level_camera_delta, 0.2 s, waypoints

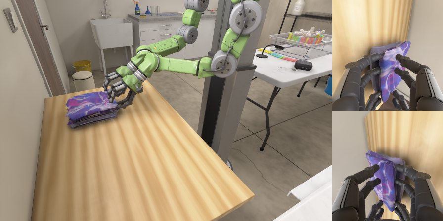R -283 441 822, -71 61 -35, 55 79 27, 35, tips 19 -26 147, 18 25 147, -18 25 147, -18 -25 147. L -230 442 714, -71 61 -35, -55 -79 -28, 33, tips 18 25 147, 18 -25 147, -18 -24 147, -18 25 147. Base. Camera 518, 1 57 82, 100 -1 0

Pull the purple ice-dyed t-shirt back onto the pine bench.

R519497509499500501508t500495500i500505500m500505500r500494500 L519496510500500500510t500507500i500494500m500494500r500506500 B500501500
